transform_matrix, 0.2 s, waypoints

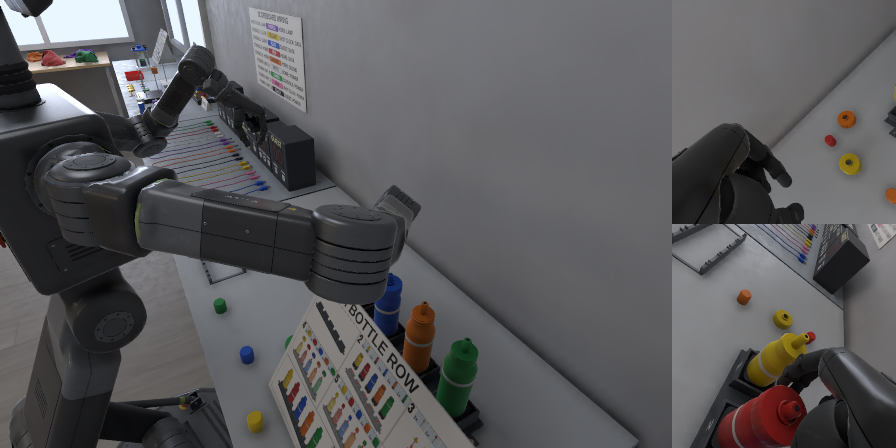R 458 -278 162, 0 -1 -100, 36 93 -1, 64, tips 15 7 124, 24 86 125, 6 86 125, -10 41 60, -22 41 54. L 451 116 351, 0 0 -100, -91 42 0, 8, tips 15 -30 125, 15 -63 126, 6 -43 75, -10 -40 66, -22 -39 59. Base. Camera -64 -742 732, 57 60 -56, 72 -69 -1
right matrix: -0.932 0.363 -0.005 0.458 0.363 0.932 -0.009 -0.278 0.001 -0.010 -1.000 0.162; gripper: 0.064; thumb: 0.015 0.007 0.124; index: 0.024 0.086 0.125; middle: 0.006 0.086 0.125; ring: -0.010 0.041 0.060; little: -0.022 0.041 0.054
left matrix: -0.424 -0.906 -0.001 0.451 -0.906 0.424 0.000 0.116 0.000 0.001 -1.000 0.351; gripper: 0.008; thumb: 0.015 -0.030 0.125; index: 0.015 -0.063 0.126; middle: 0.006 -0.043 0.075; ring: -0.010 -0.040 0.066; little: -0.022 -0.039 0.059
base: 0.000 0.000 0.000

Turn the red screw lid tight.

right matrix: -0.992 -0.126 -0.001 0.460 -0.126 0.992 -0.009 -0.277 0.002 -0.009 -1.000 0.162; gripper: 0.061; thumb: 0.015 0.008 0.124; index: 0.023 0.085 0.125; middle: 0.006 0.084 0.125; ring: -0.010 0.041 0.064; little: -0.022 0.041 0.057
left matrix: -0.424 -0.906 -0.002 0.452 -0.906 0.424 -0.001 0.116 0.001 0.002 -1.000 0.351; index: 0.016 -0.063 0.126; middle: 0.006 -0.043 0.074; little: -0.021 -0.039 0.060
